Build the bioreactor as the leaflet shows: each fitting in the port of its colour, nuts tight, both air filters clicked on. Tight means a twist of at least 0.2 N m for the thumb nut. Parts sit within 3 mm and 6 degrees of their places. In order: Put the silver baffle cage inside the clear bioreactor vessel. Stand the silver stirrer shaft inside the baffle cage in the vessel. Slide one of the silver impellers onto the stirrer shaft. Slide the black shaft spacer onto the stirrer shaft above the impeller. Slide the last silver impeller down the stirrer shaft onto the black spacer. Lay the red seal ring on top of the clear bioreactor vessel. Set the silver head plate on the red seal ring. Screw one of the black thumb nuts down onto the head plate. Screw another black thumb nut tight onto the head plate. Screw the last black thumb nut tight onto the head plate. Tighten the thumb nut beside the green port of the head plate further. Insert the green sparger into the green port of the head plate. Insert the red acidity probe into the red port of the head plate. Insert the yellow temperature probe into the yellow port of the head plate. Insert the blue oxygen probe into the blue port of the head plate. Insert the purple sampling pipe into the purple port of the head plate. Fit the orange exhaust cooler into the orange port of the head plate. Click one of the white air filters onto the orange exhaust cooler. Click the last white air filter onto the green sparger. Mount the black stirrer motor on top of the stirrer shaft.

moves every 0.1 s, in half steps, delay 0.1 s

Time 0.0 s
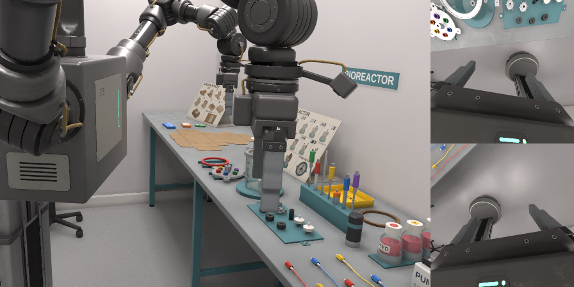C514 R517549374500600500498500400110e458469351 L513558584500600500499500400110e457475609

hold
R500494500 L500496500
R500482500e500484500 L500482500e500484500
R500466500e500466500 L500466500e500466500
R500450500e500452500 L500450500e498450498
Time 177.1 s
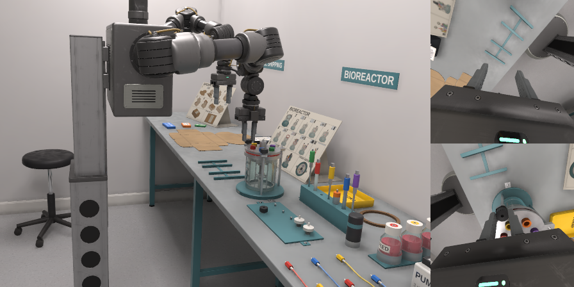C514 R537595641500600500598500521025e540503584 L511567696500600500423500436060e466478733

R500498498500634500500e500500500
R500498498500634500500
R500498498500624500500
R500498500500582500500
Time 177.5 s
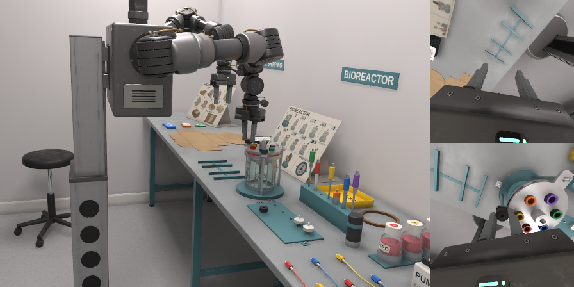C514 R537595640500600500577500436025e540504583 L511567696500600500423500436060e466478733

R500498500500536500500
hold
hold
hold
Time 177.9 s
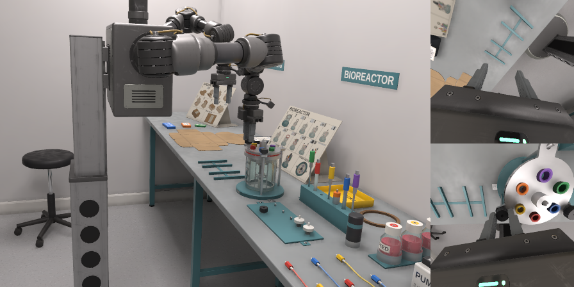C514 R537595640500600500549500413025e541507583 L511567696500600500423500436060e466478733

hold
hold
hold
R500496498
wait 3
R500496500500500500510
R500496500500500500506
hold
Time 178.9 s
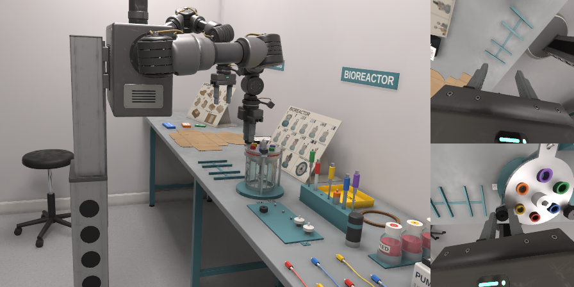C514 R537595640500600500549500413029e541507583 L511567696500600500423500436060e466478733

hold
R498500500500494500500
R500500498500456500500e498486502
R500500498500414500500
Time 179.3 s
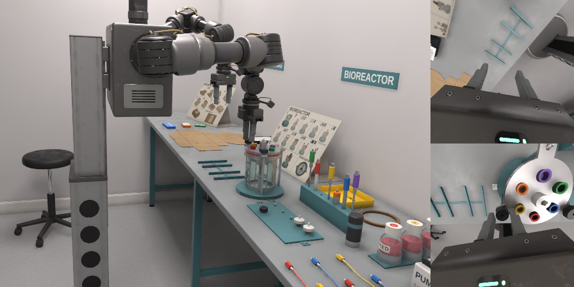C514 R537594641500600500550500414031e541507583 L511567696500600500423500436060e466478733

R500500498500388500500
R498500500500380500500e491468507
R498500500500380500500
R500498500500380500500
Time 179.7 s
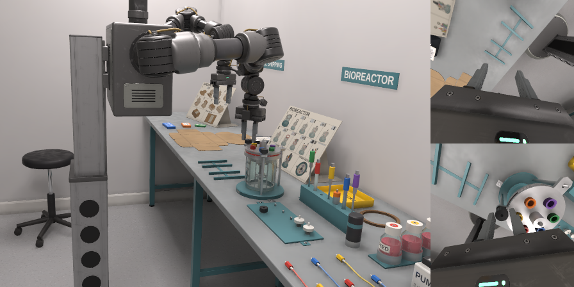C514 R537594640500600500593500463031e540502584 L511567696500600500423500436060e466478733

R500500500500382500500e487468511
R500498500500382500500
R500500498500380500500
R500498500500380500500e491484507
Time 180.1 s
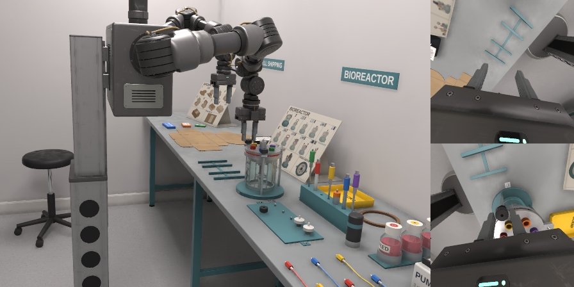C514 R537594640500600500591500541031e537495586 L511567696500600500423500436060e466478733

R500500498500380500500
R500500500500382500500e498496502
R500500498500382500500e502504498
R498500500500388500482
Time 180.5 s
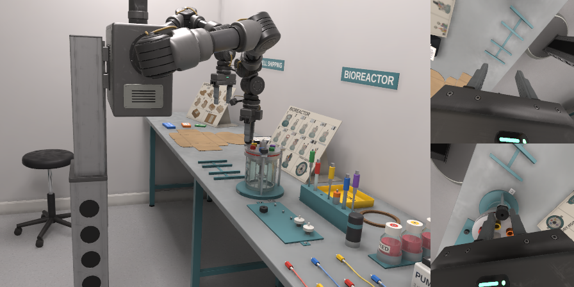C514 R537594640500600500533500594031e536492587 L511567696500600500423500436060e466478733

R500498500500426500500
R500498500500466500500
hold
R500500500500506500500
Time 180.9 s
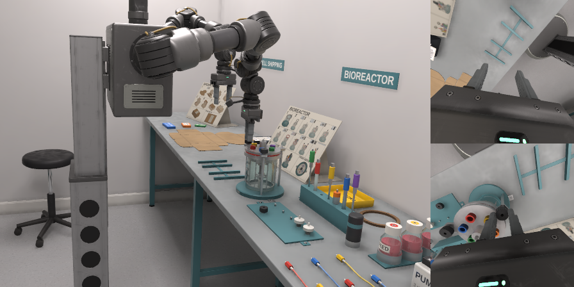C514 R537594640500600500480500598025e535492587 L511567696500600500423500436060e466478733

R500500500500540500500
R500500500500578500500
R500500500500600500500
R500500500500606500500
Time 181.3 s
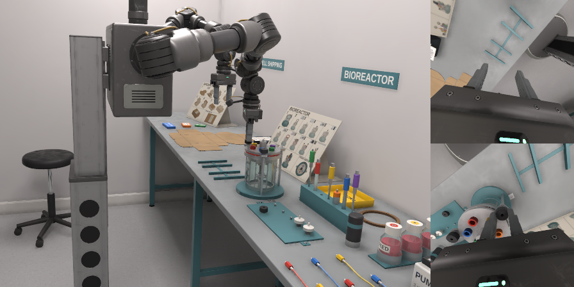C514 R537594640500600500504500600025e537494586 L511567696500600500423500436060e466478733

R500500500500604500500
R500500500500604500500
R500500500500606500500
R500500500500604500500e507522495
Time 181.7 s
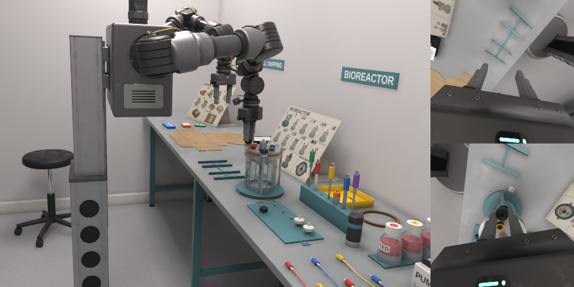C514 R537594640500600500568500573025e539500584 L511567696500600500423500436060e466478733

R500500500500598500500e502506498
R500500500500592500500e500500500
R500500500500586500500
R500500500500580500500e500498500
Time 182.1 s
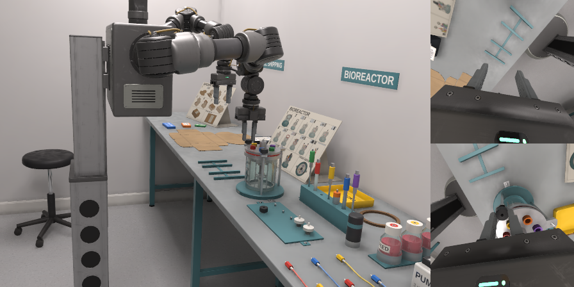C514 R537594640500600500599500515025e540503584 L511567696500600500423500436060e466478733

R500500500500572500500
R500500500500566500500e500498500
R500500500500560500500e498494502
R500500500500554500500
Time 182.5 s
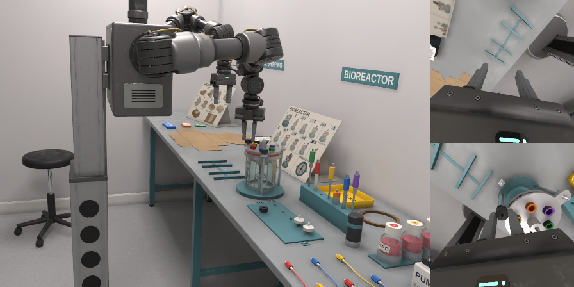C514 R537594640500600500594500466025e540503584 L511567696500600500423500436060e466478733

R500500500500544500500
R500500500500534500500
R500500500500520500500
hold
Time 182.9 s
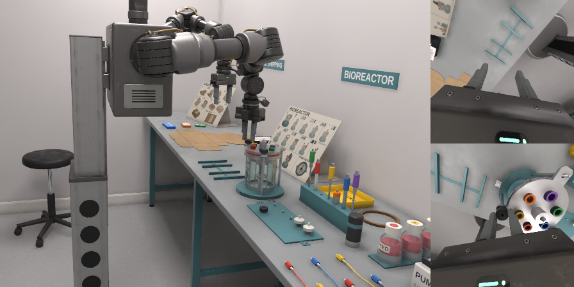C514 R537594640500600500580500440025e540503584 L511567696500600500423500436060e466478733

hold
R500500500500504500500
hold
R500500500500504500510
R500500500500502500508
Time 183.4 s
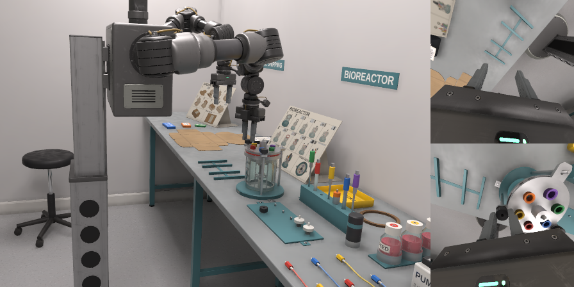C514 R537594640500600500578500438025e540504584 L511567696500600500423500436060e466478733

hold
hold
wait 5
R500502498
hold
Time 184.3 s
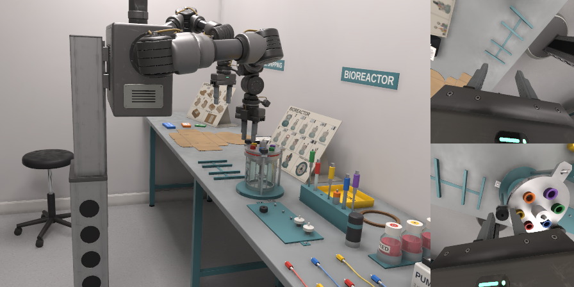C514 R537594640500600500578500437033e540504584 L511567696500600500423500436060e466478733

hold
hold
R500478498500498500500e501478494
R501460488500490500500e504460484
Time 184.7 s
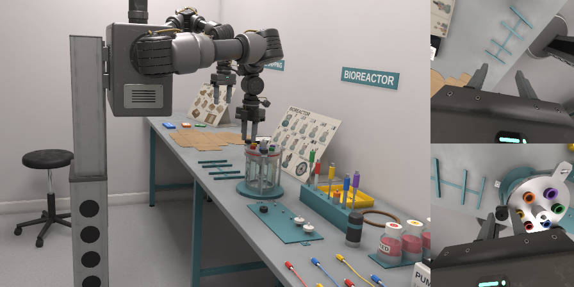C514 R537594640500600500578500437033e540504584 L511567696500600500423500436060e466478733

R506454460500464500500
R510462427500434500503
R516472395500406500500
R518480377500390500504
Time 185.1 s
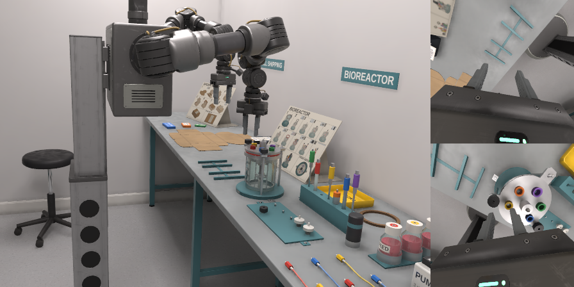C514 R538586631500600500593500463033e543496577 L511567697500600500423500436060e466478733

R518492369500382500500e533460385
R518504371500380500500e524466390
R516518373498382502500
R516532375498382502503
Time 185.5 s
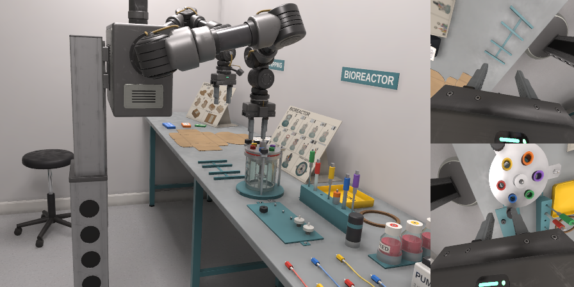C514 R542586606501600501592499540037e549488555 L511567696500600500423500436060e466478733

R517548379500388502500
R517564385500394500500
R515584399500406500500
R511598415500420500500e514582429
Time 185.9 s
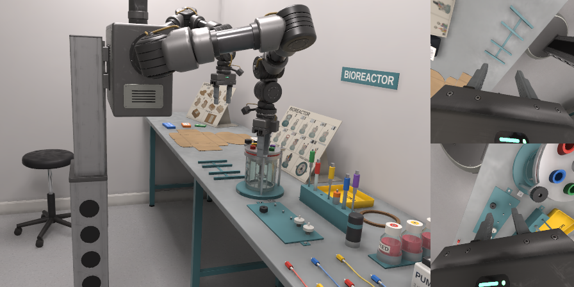C514 R545596583500600500541500591040e553491535 L511567696500600500423500436060e466478733

R509610435500436500500e511606441
R505612450500452498500e505610454 Le500504500
R503600470500470498500e502592478 Le502504500
R502582482500484498500
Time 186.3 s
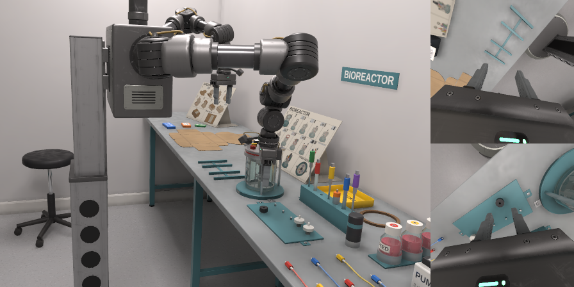C514 R546617571499600500502500600040e555509523 L511567696500600500423500436060e466479733

R501562492
R500542498500498500500
R500526502
R500518500
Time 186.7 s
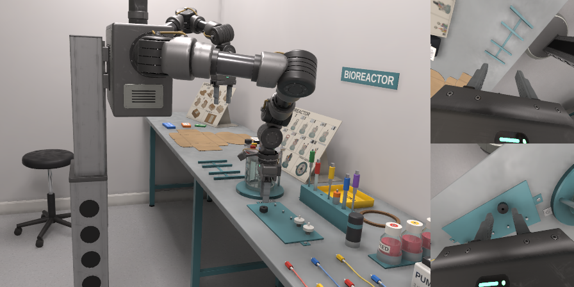C514 R547628569500600500497500600040e555520522 L511567696500600500423500436060e466479734

R500510498
hold
hold
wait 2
R500514500e498516500
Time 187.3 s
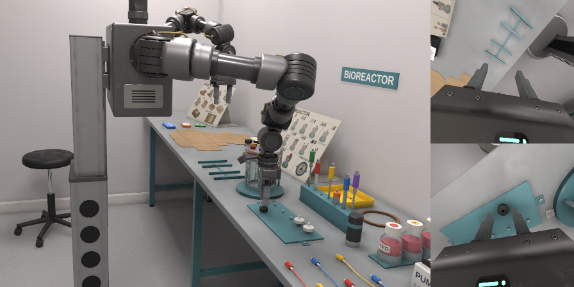C514 R547630569500600500497500600040e554522522 L511567696500600500423500436060e466479734

R500528500e494538495
R500532500e494538495
R500526500e496528500
R502514500e498512500
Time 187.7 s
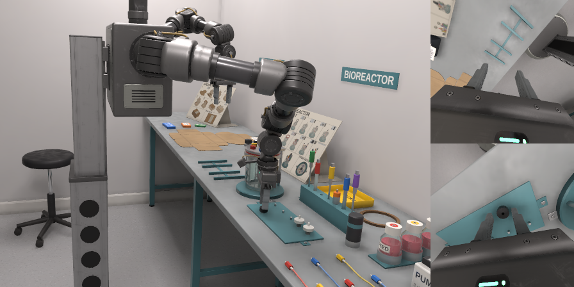C514 R547634569499600500497500600040e554527521 L511567696500600500423500436060e466479734

hold
hold
R500500500500500500474
hold
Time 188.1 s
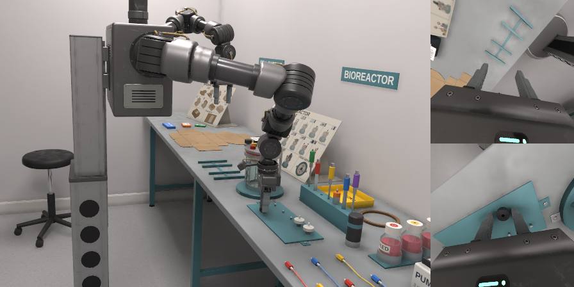C514 R547636569500600500497500600040e553529521 L511567696500600500423500436060e466479734

hold
hold
hold
hold
R498474500
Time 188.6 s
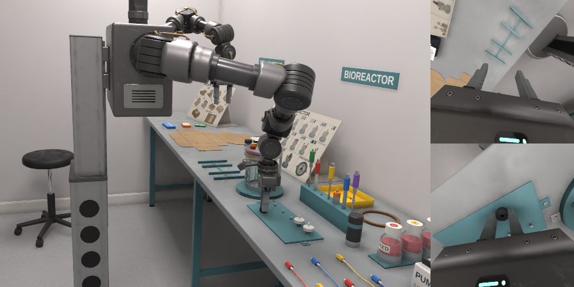C514 R547636569500600500497500600025e553529521 L511567696500600500423500436060e466479734

R500444502500498500500
R503408508500488500500
R506386517498476500500
R510376533500456500500
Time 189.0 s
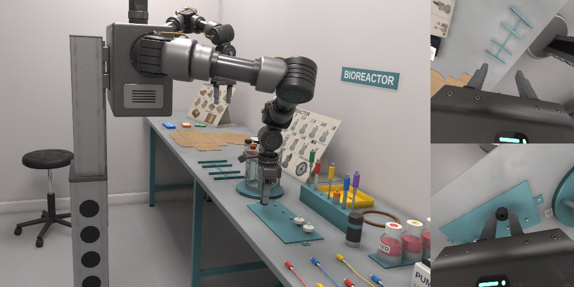C514 R547627570500600501494499600025e554522520 L511567696500600500423500436060e466479734

R517378550500436500500e502398536
R524390571500412500500
R529402584498392500500
R530424590498384500500
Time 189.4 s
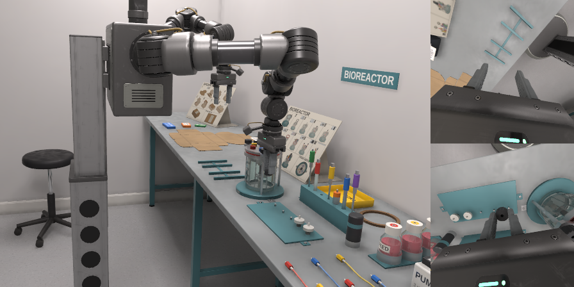C514 R550603579500600501455499589025e555503526 L511567696500600500423500436060e467478734

R532436594500380500500e484438591
R534452596500378500500
R534462594500376500500
R532474592500376500500
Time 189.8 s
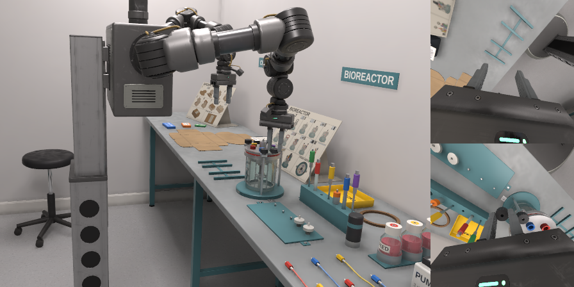C514 R557590597500600500404500529025e552491544 L511567696500600500423500436060e466479734

R534482594502376500500
R532490592502378500500
R532496590502382500500
R527502579500396498500e469514583
